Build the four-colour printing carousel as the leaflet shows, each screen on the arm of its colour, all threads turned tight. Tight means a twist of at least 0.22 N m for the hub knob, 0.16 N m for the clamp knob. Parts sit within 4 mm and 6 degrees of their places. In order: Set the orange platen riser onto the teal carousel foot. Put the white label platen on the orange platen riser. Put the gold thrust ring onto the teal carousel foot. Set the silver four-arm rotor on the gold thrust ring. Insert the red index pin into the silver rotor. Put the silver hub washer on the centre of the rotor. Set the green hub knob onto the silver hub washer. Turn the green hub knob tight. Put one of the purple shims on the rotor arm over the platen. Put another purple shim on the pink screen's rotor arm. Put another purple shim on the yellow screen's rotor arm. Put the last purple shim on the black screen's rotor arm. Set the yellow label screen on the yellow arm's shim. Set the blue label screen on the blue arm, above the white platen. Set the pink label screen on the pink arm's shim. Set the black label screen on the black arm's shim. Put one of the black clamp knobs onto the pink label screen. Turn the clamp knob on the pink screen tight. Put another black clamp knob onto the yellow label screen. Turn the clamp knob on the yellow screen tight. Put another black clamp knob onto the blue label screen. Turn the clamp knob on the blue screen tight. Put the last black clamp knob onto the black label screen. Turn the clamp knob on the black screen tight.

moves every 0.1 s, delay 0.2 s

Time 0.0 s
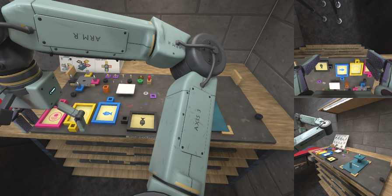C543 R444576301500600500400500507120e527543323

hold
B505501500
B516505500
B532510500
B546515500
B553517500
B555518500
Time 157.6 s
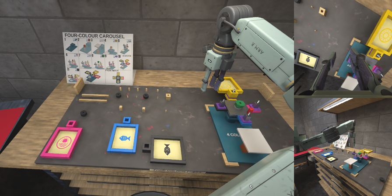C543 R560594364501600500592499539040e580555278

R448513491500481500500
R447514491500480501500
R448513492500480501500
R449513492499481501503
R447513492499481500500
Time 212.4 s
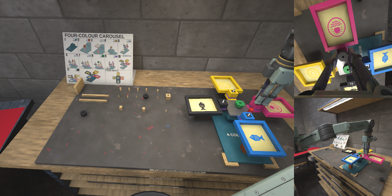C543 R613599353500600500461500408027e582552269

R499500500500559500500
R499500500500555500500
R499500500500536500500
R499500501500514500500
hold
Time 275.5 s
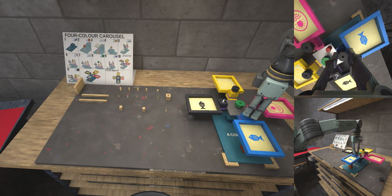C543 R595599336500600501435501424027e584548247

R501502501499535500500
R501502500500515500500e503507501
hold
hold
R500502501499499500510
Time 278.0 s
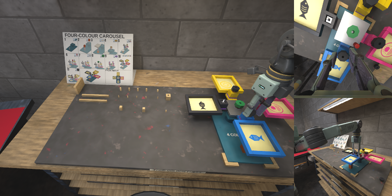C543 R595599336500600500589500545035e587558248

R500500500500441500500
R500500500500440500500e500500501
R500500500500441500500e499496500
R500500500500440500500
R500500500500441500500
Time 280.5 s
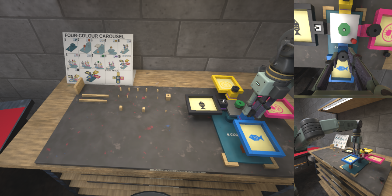C543 R595599336500600500599500489027e584547247

R500500501500559500500e500500500
R500500501500559500500e500500499
R500500500500560500500e501502499
R500500500500559499500
R500500500500560500500e500501499
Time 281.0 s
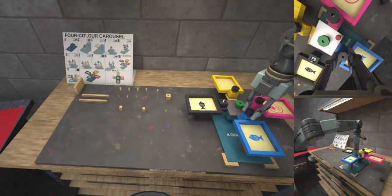C543 R595600336500600500540500408027e584548247

R501500501500559500500e501503500
R501499501500559500500e500501500
R500499500500560500500e501502500
R500500500500560499500
R500500500500555500500e499497499
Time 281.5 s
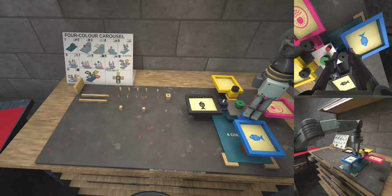C543 R595599336500600500440499420027e584548247

R500499500500536500500
R500499500500514500500
hold
hold
hold
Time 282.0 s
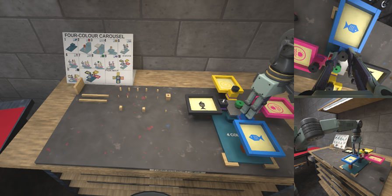C543 R595600336500600500404500471027e584547247

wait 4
R500499500500498500510
R500499500500493500508
R500499500500476500500e503508500
R500500500500457500500
R500501500500447500500
R500500500500445500500
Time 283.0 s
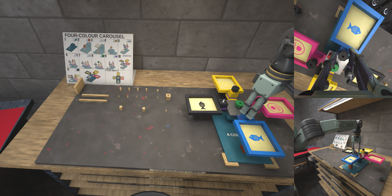C543 R595599336500600500413500450035e584548247

R500500500500446500500
R500500500500445500500
R500501500500446500500
R500500500500444500500
R500500500500445500500e502506501
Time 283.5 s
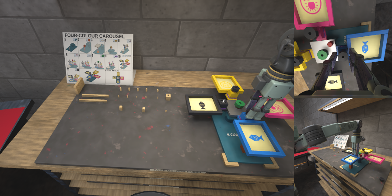C543 R595599336500600500491500400035e586555248

R500500500500445500500e500500500
R500500500500445500500
R500500500500444500500
R500500501500445500500e499497500
R500500500500445500500
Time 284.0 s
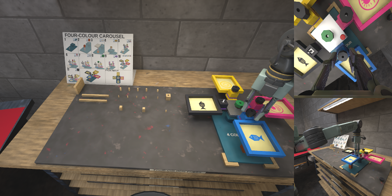C543 R595599336500600500578500437035e587557248

R500499499500446500500
R500500500500445500500e501503500
R500501501500444500500e499495501
R500500500500444500500
R500500499500444500500
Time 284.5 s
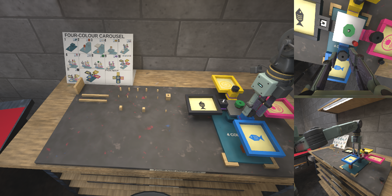C543 R595599336500600500596500529035e587558248

R500500500500444500500e500500500
R500500501500446500500e498493500
R500499500500444500500
R500500499500444500500
R500501500500445500500e499496500
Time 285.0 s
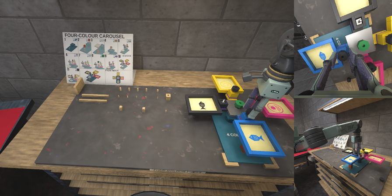C543 R595599336500600500530500595035e587557248

R500501500500446500500
R500499500500445500500
R500500500500445500500
R500501501500448500465
R500500500500465500500
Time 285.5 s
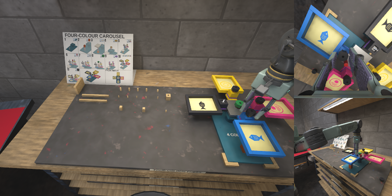C543 R595599336500600500437500578035e587558248

R500500500500487500500
R500501500500519500500
R500501500500544500500
R500501500500557500500e496485496
R500501500499560500500
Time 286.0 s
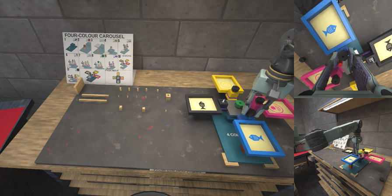C543 R595599336500600500422500562027e588561249

R500500500499560500500
R500501500500560500500
R500501500500559500500
R500500500499559500500
R500500501499559500500
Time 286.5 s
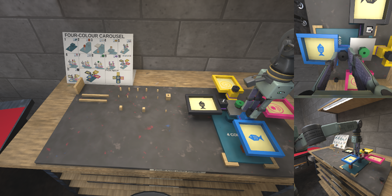C543 R595599336500600501515499599027e586554247

R500501500500560500500
R500501501500560500500e498494500
R500500501500559500500e500499501
R501500501500560500500e500499501
R501501501500560500500e501503500
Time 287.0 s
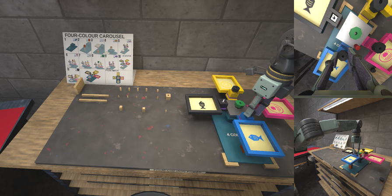C543 R595599336500600500593500537027e584548247

R501500501500559500500
R500500501500559500500e500501500
R500500501500560500500e501502500
R500500501500560500500e500501500
R500500501500559500500e501503500
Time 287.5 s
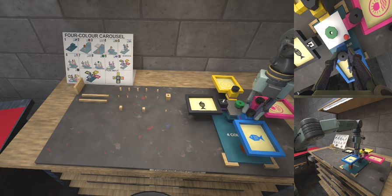C543 R595599336500600500578500438027e584548247

R500500501500559499500
R501500501500560499500e500500499
R501500500501560500500e501501499
R501500500501560500500
R500500500500559500500e500500500
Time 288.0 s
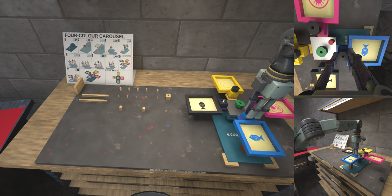C543 R595599336500600500485500401027e584548247

R500500500500559500500e500501501
R500500500500555500500e500501500
R500500500500536500500
hold
hold
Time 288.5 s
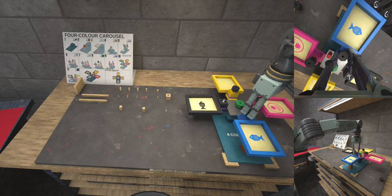C543 R595599336500600500409500459027e584548247

hold
R500500500500498500510
R500500500500493500508
R500500500500476500500e504509501
R500500500500457500500
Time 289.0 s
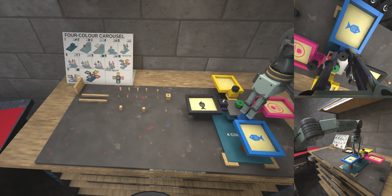C543 R595599336500600500407500462032e584547247

R500500500500447500500
R500500500500446500500
R500500500500445500500
R500500500500444500500
R500500500500444500500
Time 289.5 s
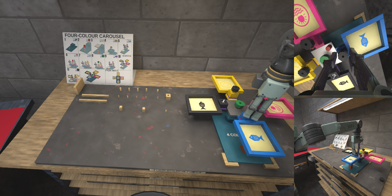C543 R595599336500600500461500408035e586553247

R500500500500445500500
R500501500500445500500e501504501
R500500500500445500500e500500500
R500500500500445500500
R500500500500444500500
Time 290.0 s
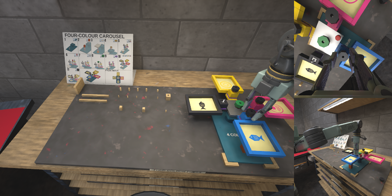C543 R595600336500600500554500416035e587557248

R500501501500445500500e499497500
R500500500500444500500
R500499499500445500500
R500500500500446500500e501503500
R500501501500445500500e498493499
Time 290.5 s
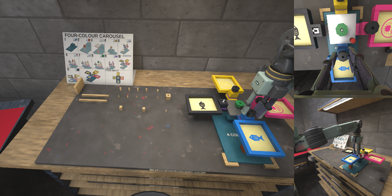C543 R595599336500600500600500499035e587558248

R500500500500444500500
R500500499500444500500
R500500500500445500500e500500500
R500500501500445500500e498493499
R500499500500445500500
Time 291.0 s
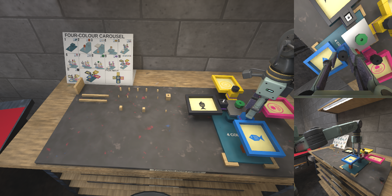C543 R595600336500600500557500582035e587558248

R500499500500445500500
R500500500500445500500e500499500
R500501500500444500500
R500500499500445500500e500500499
R500500500500444500500
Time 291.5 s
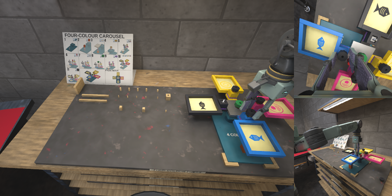C543 R595600336500600500464500593035e587558248

R500500501500449500465
R500501500500466500500
R500501500499488500500
R500501500499519500500
R500500500500544500500
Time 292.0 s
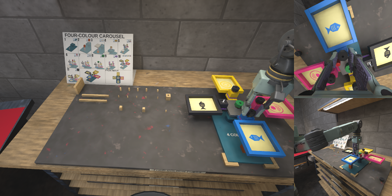C543 R595600336500600500408500540028e588560249

R500500500500557499500
R500500500500559500500
R500500500500560500500
R500500500500558500500
R500500500500560499500
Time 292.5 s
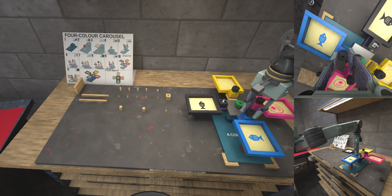C543 R595600336500600500466500594027e587557248

R500500500500560499500
R500500500500559500500
R500500500500558500500
R500500501500559500500e496490499
R500500501500559500500e498495501
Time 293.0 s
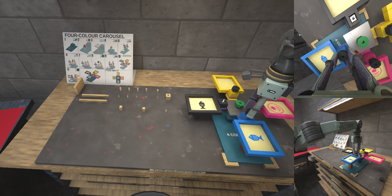C543 R595600336500600500564500577027e585551247

R501500501500559500500e499498501
R501500501500560500500e502505501
R500500501500559500500
R500500501500559500500e500500500
R500500501500559500500e500500500
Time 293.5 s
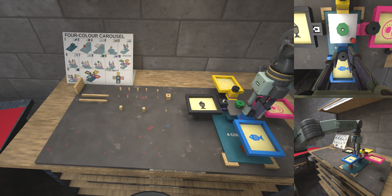C543 R595600336500600500599500483027e584548247

R500500501500559500500e500500500
R500500501500559500500e501503500
R500500500500560500500
R500500500500560500500e500501499
R501500500500559500500e501502499
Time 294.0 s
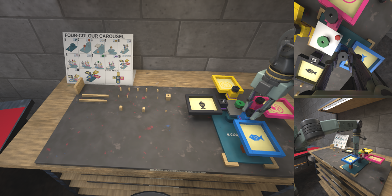C543 R595600336500600500535500406027e584548247

R501500500500559500500
R500500500500560500500e501502500
R500500500500560499500
R500500500500555500500e500501500
R500500500500535500500
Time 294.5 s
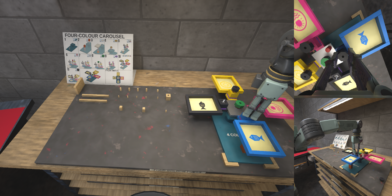C543 R595600336500600500436500423027e584548247

R500500500500514500500
hold
hold
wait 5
R500500500500498500510
R500500500500493500508
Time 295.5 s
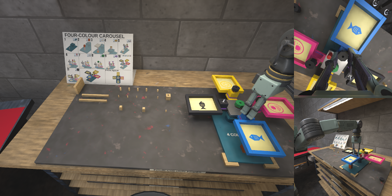C543 R595600336500600500410500456027e584548247

R500500500500476500500
R500500500500458500500
R500501500500448500500e506516501
R500500500500444500500
R500501500500445500500
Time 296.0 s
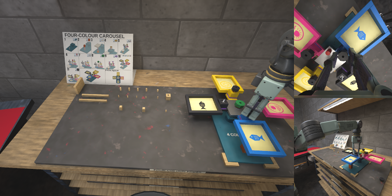C543 R595600336500600500435500424035e585550247

R500500500500444500500
R500500500500445500500
R500500501500444500500
R500500500500445500500e501503501
R500500500500446500500e499496499
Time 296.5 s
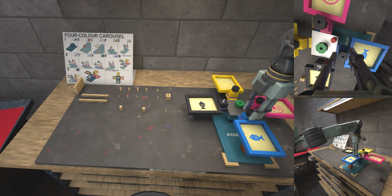C543 R595600336500600500527500404035e587557248

R500500500500446500500
R500500500500445500500
R500500500500444500500e500499500
R500500500500445500500
R499500500500445500500
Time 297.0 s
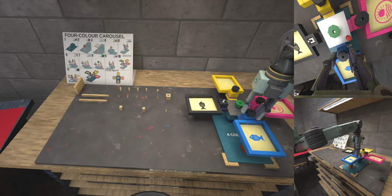C543 R595600336500600500595500468035e587558248

R499501500500445500500e501504501
R500501500500444500500e498493499
R500499500500445500500
R500499500500445500500
R500500500500444500500e500500500
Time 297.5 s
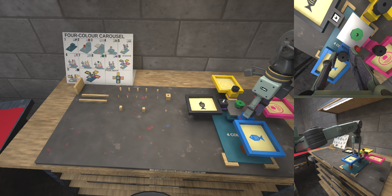C543 R595600336500600500580500560035e587558248

R500501500500444500500e499496499
R500500500500444500500
R500500500500446500500
R501500500500445500500e499496500
R500500500500445500500
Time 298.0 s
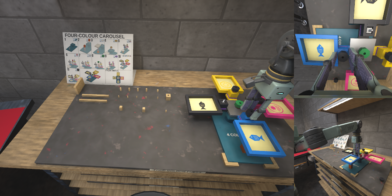C543 R595600336500600500495500600035e587558248

R500499500500446500500
R500500500500446500500e502507502
R500501500500448500465
R500500500500464500500
R500501500500487500500
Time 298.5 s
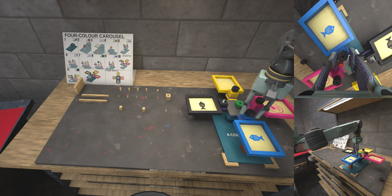C543 R595600336500600500415500552035e588560248

R500500500500517500500
R500500500500541500500
R500500501500553500500
R500500501500555500500
R500500501500556500500
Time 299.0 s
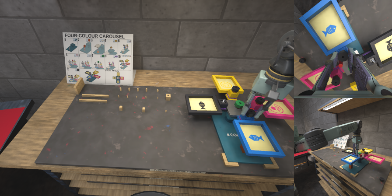C543 R595600336500600500423500564027e588560248

R500500500500555499500
R500500501500555499500
R500500501500554500500
R501500501500555500500
R501500501500555500500e494484498
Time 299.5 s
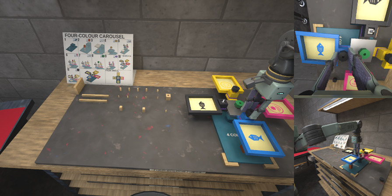C543 R595600336500600500511500599027e586554248

R500500501500556499500
R500500500500556499500e498496499
R500501500500556500500
R501500500501554500500e500499499
R500500501500555500500e501502500
